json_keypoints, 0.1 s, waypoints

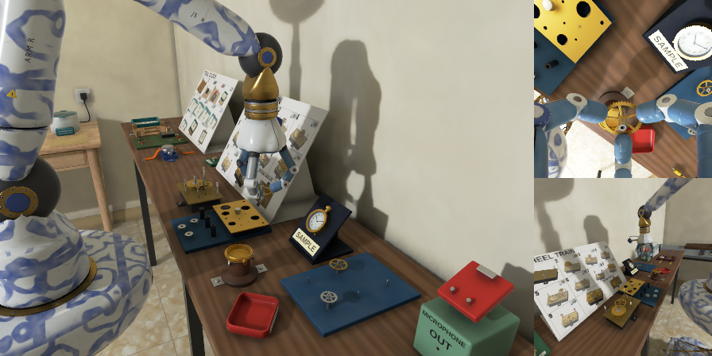R 451 -23 1008, 0 -1 -100, 27 -96 1, 31, tips 0 -25 132, 20 11 133, -20 12 132. Base. Camera 189 -604 1303, 39 84 -38, 90 -43 -1
{"arm": {"points": [450.9, -22.3, 1127.8, 443.7, 1.3, 1007.6, 457.5, -48.0, 1008.0], "thumb": [0.0, -24.7, 132.1], "index": [20.2, 11.0, 132.5], "middle": [-19.9, 11.6, 132.3]}, "base": [0.0, 0.0, 0.000]}

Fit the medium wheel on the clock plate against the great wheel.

{"arm": {"points": [439.8, 30.2, 1127.6, 434.4, 48.3, 1007.7, 444.3, 13.1, 1007.5], "thumb": [0.0, -22.7, 132.1], "index": [17.3, 9.1, 131.2], "middle": [-17.2, 10.2, 131.1]}, "base": [0.3, 0.5, 0.000]}
